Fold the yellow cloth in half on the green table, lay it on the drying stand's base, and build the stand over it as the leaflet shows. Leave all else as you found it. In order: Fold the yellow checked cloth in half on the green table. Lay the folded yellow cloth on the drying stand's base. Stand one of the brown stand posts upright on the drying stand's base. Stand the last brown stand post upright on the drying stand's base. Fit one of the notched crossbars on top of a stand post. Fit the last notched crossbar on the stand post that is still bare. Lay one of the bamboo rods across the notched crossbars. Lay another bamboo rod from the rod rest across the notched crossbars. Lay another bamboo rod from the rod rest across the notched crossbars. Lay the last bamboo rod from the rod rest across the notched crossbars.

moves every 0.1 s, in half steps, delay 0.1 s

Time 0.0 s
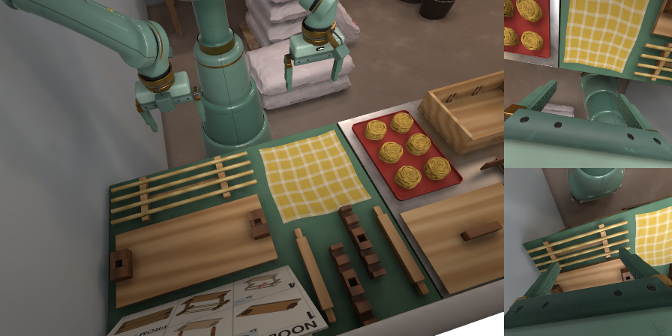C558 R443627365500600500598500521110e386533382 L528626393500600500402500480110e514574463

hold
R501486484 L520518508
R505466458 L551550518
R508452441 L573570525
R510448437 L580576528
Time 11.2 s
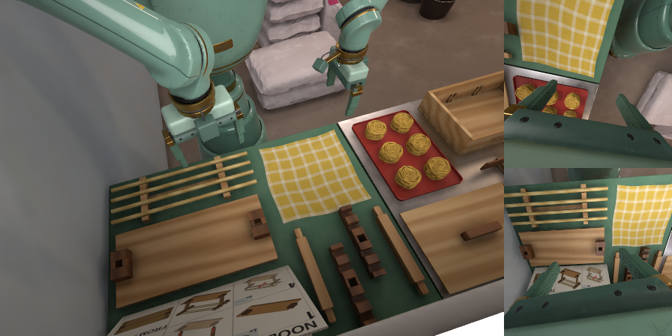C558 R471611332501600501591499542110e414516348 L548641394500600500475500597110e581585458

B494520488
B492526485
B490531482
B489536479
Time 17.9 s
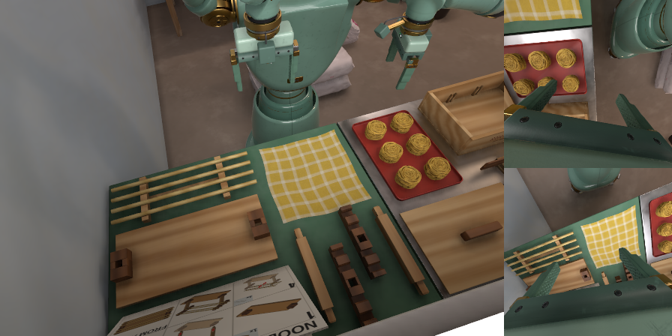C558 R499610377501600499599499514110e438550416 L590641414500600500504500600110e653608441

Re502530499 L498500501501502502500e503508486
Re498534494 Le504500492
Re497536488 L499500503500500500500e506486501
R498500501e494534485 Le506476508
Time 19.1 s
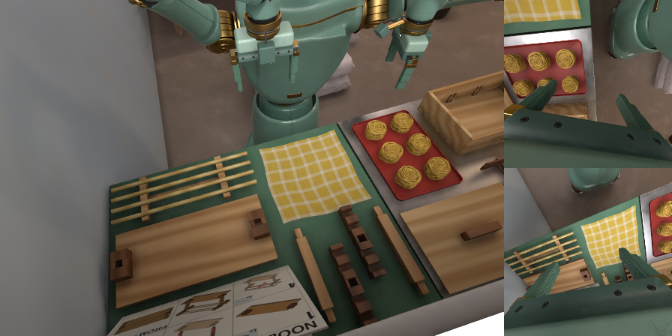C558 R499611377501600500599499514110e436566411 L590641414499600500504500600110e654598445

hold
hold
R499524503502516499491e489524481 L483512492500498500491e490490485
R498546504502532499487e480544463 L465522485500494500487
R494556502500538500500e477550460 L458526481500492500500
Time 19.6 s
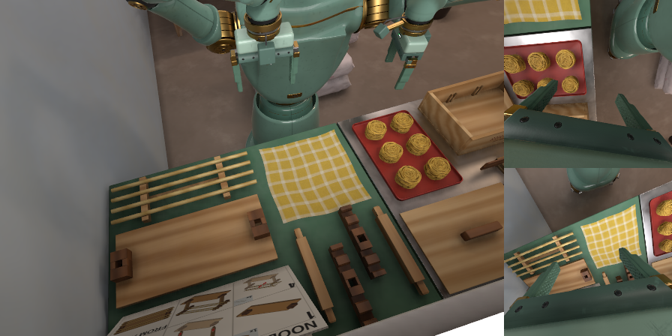C558 R499614378501600500600499506097e434571407 L588643413499600501503499600097e652596442

R495554503500538500491e478552461 L457526483498492501491
R496552505500538500500e480554463 L458526485498492501500
R496554505500538500492e484548470 L459526482500492500492
R495554503500538500500 L459526482500492500500
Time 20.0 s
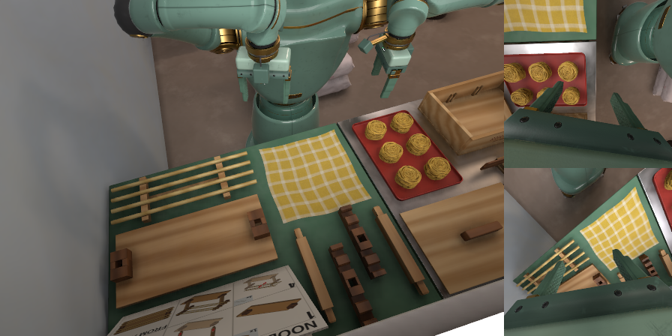C558 R498626378500600500597500477080e430582399 L579649409500600500497500600080e646595432

R496552505500538500495 L459526482498492501495
R496552505499538498500 L459524482498492501500
R496554505500538500491 L459526482498492501491
R495552503500538500500 L460526484498492501500
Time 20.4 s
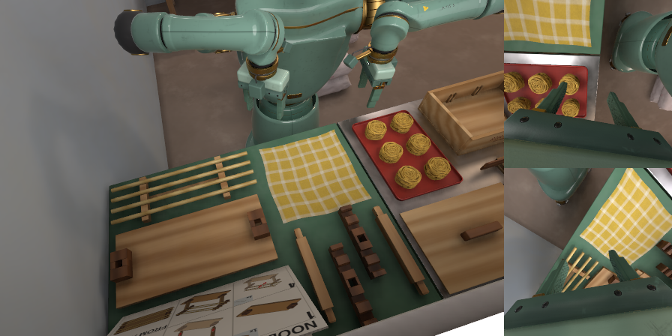C558 R497638379500600500587500450066e427588396 L570654405500600500491500600066e638595422

R498552504500538500492 L460526484499492503492
R498552504499538498500 L457524483501492502500
R496554505500538500491 L459524482500492500491
R495554503500538500500 L460526484498492501500
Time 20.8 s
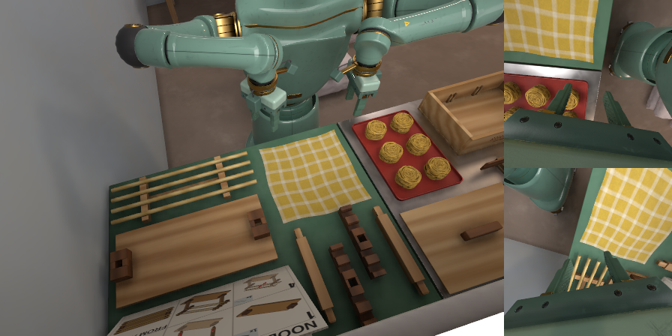C558 R496650379500600500569500427049e426594394 L561660401500600501485499599049e630596414

R496552505500538500496 L460526484498492501496
R496552505499538498500 L460526484498492501500
R495552503499538498491 L459524482498492501491
R496552505500538500500 L459524482500492500500
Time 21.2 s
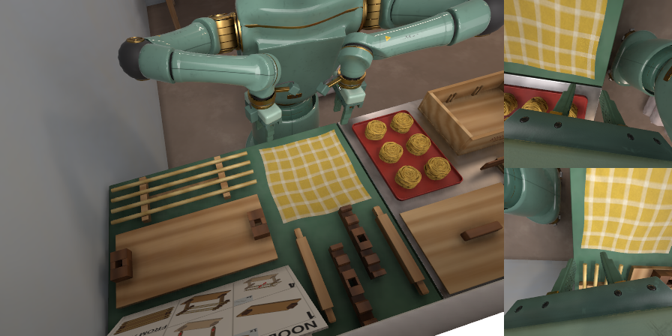C558 R495662380500600501545500411036e425601392 L553666397500600500478500598036e621598407

R498550504500536500500e500520493 L461524486500494500500
R499530503500522500500e499512496 L477514491498496501500
R499508503
L499498503
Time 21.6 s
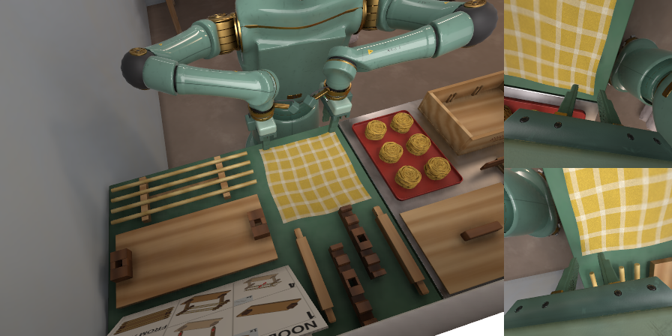C558 R495670381500600501526501403036e425604390 L546670394501600500475500597036e616600403

hold
hold
hold
R503518505 L508520504
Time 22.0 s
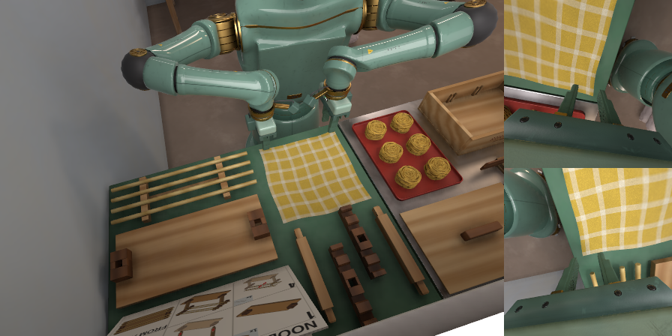C558 R495670381500600501526501403036e425604390 L546670394500600499475501597036e616600403

R507538507500502500500 L513542508
R510546508 L516550509
R507540507 L516546509500502500500
R503534505499500498500 L509540506
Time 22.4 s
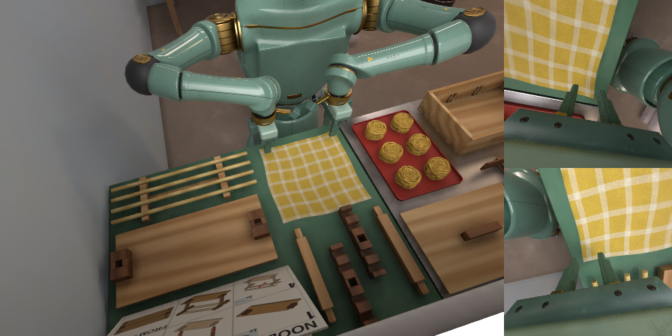C558 R496678382499600501525501403036e427609388 L549679395500600500475500597036e619606402

R499530503 L504534502
R498524501 L500526500
R499518503 L498518501
R501514502 L498514501
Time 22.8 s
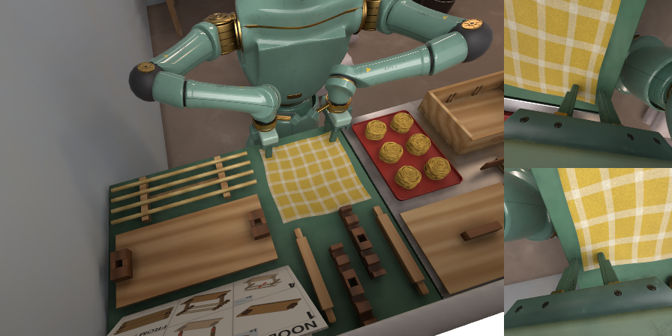C558 R496683382500600500525500403036e427612387 L550684396500600499475501597036e619610402

hold
hold
R500510500504498499495 L499510498503500501494
R501508497504498499487 L499508496501500502490
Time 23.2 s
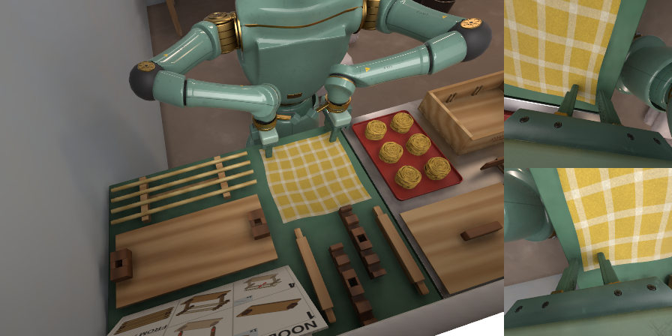C558 R496683382500600499525499403036e427612387 L550684396501600499475501597036e618609402

R501508497 L501506497501500502490
R500508500503500501493 L501506497503500501490
R502508499 L501506497504500502500
R502508499503500501496 L501506497502500503496
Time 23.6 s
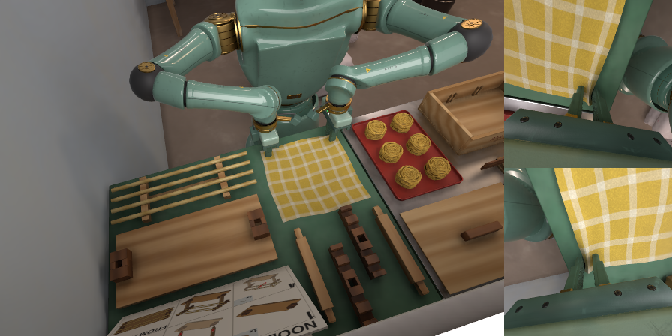C558 R497683380500600499525499403017e427612387 L550684394501600499475501597017e619610402

R502508496 L501508497501500502500
R501508497504500499493 L501508497503500501494
R501508494 L501508494
R502508496 L501508494
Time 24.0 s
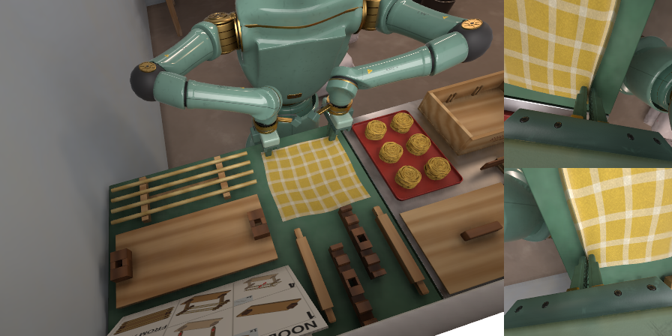C558 R497683380500600500525500403004e428612387 L550684393500600500475500597006e619610402

R501508494 L502508492
R502508492 L503508491
R502508492500500500495
hold
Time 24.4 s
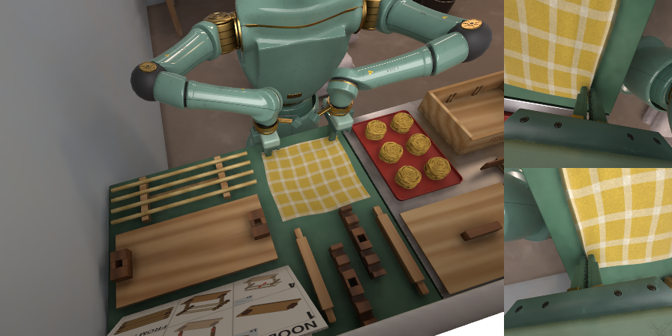C558 R497683379500600501525501403002e428612387 L550684393500600500475500597005e619610402

hold
hold
R502490489 L504488488
R504470481 L504468481
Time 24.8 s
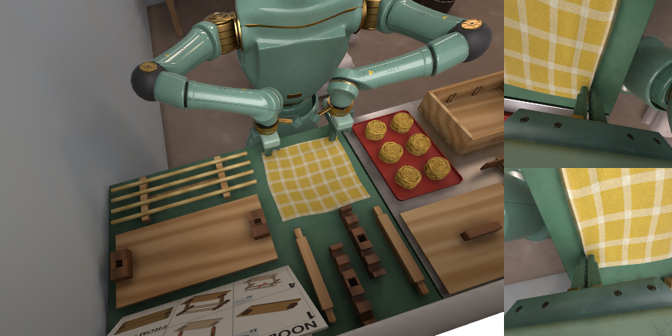C558 R497682378500600501525501403002e428611387 L551684392500600500475500597004e619610402

R506452474 L505452475498500501495
R508446470 L507444468
R511450459 L511448459
R513456448 L511454449
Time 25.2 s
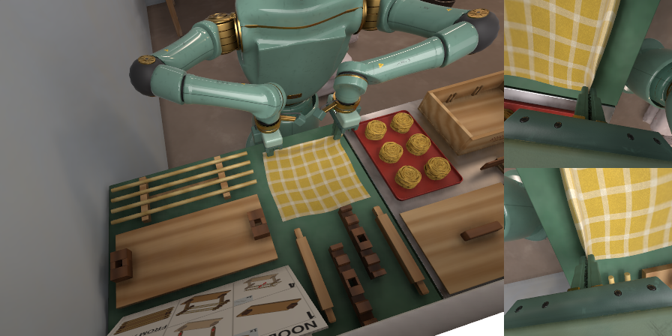C558 R499672371500600501525500403002e430606387 L552673385500600500475500597003e621604404

R514462439 L513462440
R515470434 L515468434499500498500
R517484430 L516482431
R517498430 L516494428
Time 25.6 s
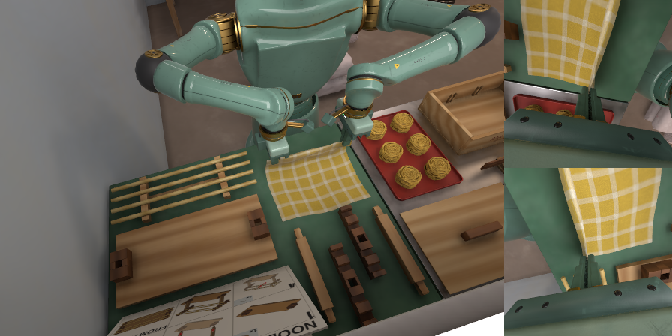C558 R503665357500600501525501403002e437603384 L555666371500600500475500597003e619603404

R517512430 L517508430
R517520433 L517520433
R516528438 L514528439
R514534447 L513532445
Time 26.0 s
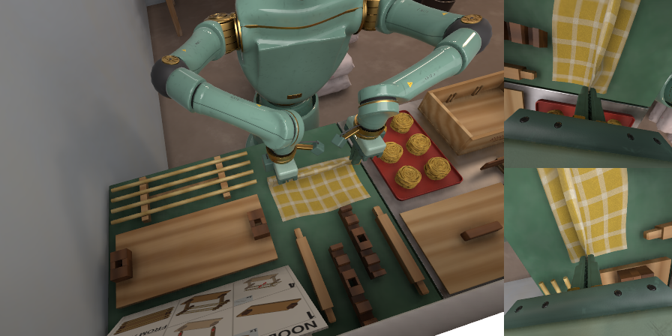C558 R506669342500600501525501403002e447606381 L559670356500600500475500597003e615608400

R512536453500500500500 L513536452
R509538460 L511538459
R508540465 L510536464
R508536470 L506534469
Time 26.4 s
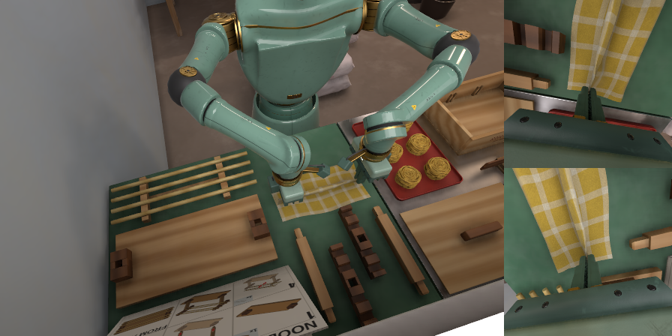C558 R509677333500600502525501403002e455612378 L562678346500600500475500597003e612615398

R507530478 L504530478
R504524488 L503524486
R501512494 L501512494
hold
